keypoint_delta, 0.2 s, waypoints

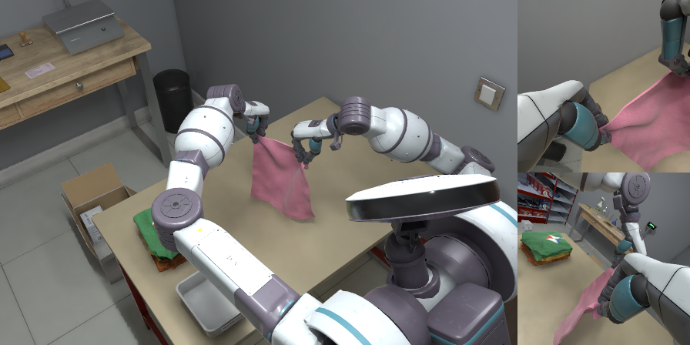R 85 1021 1092, -12 99 7, -82 -14 55, 0, tips 20 47 153, 25 65 155, 5 62 154. L -58 1044 1228, -2 100 4, -62 2 -78, 0, tips 22 -46 154, 30 -64 155, 6 -61 154. Base. Camera 1307, -4 70 71, 100 5 0

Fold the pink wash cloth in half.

R505505505503500500503500500t504528489i504478491m501492496 L506487497486498511487498510t502479492i499515494m500505498 B500500500
